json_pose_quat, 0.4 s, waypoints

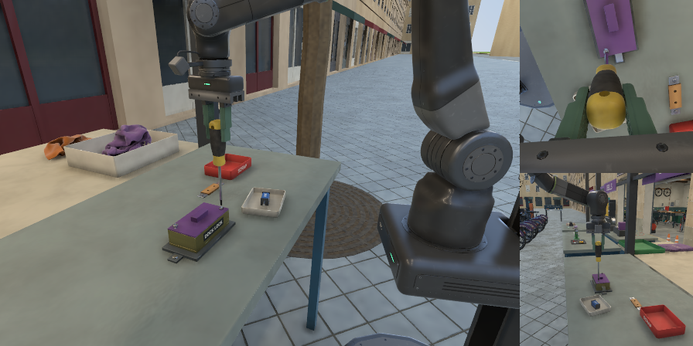R 562 31 233, 0 -1 -100, 92 -40 0, 31. Base. Camera 364 643 404, 16 -91 -38, -99 -17 0
{"arm": {"position": [0.562, 0.031, 0.233], "rotation": [0.003, 0.836, 0.549, -0.003], "gripper": 0.031}, "base": [0.000, 0.000, 0.000]}

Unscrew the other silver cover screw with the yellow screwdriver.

{"arm": {"position": [0.561, 0.031, 0.224], "rotation": [0.005, 0.821, 0.571, 0.001], "gripper": 0.000}}
